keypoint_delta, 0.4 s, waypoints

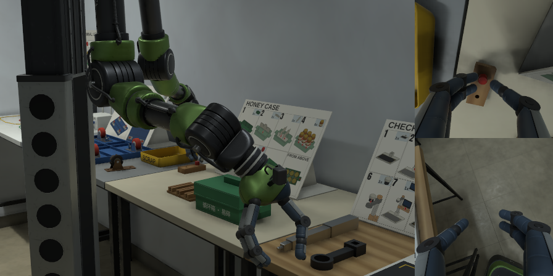R 118 355 819, 20 86 -48, -92 0 -38, 53, tips 0 -36 146, 12 35 147, -12 34 147. L -39 457 1956, 0 100 0, 74 0 -67, 21, tips 0 19 145, 12 -18 146, -12 -19 146. Base. Camera 507, 0 19 98, 100 0 0

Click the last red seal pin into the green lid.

R500500500504501502496501499t500500500i500501500m500501500 L501513500502500497495500503t500500500i500500500m500500500 B500500500
